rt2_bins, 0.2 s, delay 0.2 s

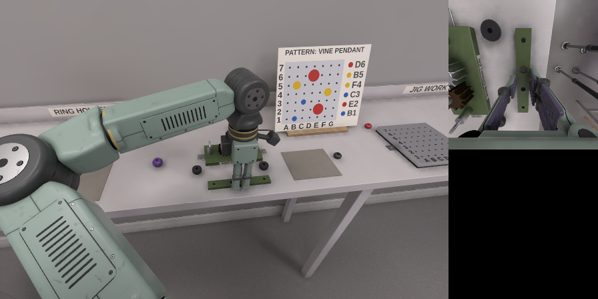R 614 -42 20, 0 0 -100, -99 -13 0, 23. Camera 240 0 445, 76 0 -66, -1 -100 0

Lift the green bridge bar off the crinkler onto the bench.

0 128 128 128 128 128 128 171
